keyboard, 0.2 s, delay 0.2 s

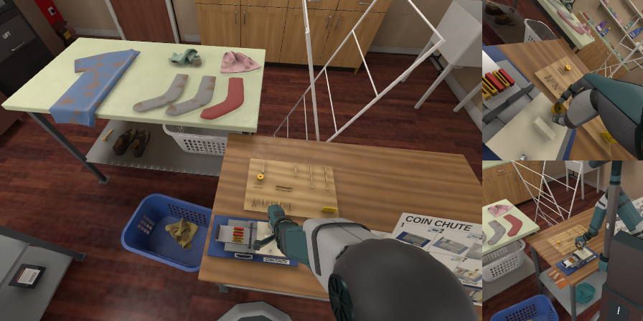R 110 756 252, 0 100 0, -2 0 100, 11, tips 11 29 124, 19 64 125, 6 45 69. Base. Head 85 55. Camera 825, 0 82 57, 100 0 0

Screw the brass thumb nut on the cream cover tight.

> z4 thumb -1 -12 3 index -1 11 2
